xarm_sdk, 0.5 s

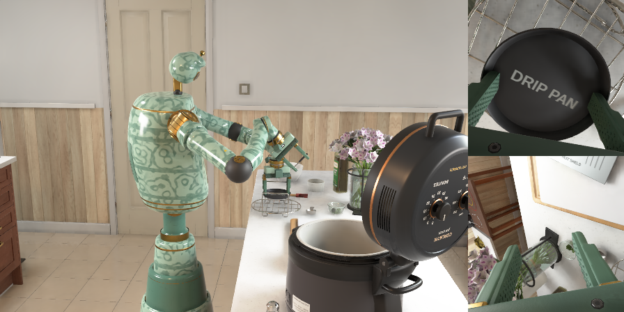R 484 -263 294, 72 -3 -69, -69 5 -72, 55. L 467 28 85, 1 -1 -100, 100 0 1, 96. Base. Camera -115 -2189 792, 17 96 -23, 99 -17 0
right.set_servo_cartesian([483.8, -262.6, 293.6, -133.9, 0.6, -93.2])
right.set_gripper_position(427)
left.set_servo_cartesian([466.5, 28.1, 85.2, 179.5, 0.4, 89.9])
left.set_gripper_position(743)
base.move(0.0, 0.0, 0.0)

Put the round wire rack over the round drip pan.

right.set_servo_cartesian([474.6, -162.2, 231.4, -151.5, 1.6, -98.6])
right.set_gripper_position(320)
left.set_servo_cartesian([460.6, 66.1, 192.6, 178.5, -4.0, 89.9])
left.set_gripper_position(773)
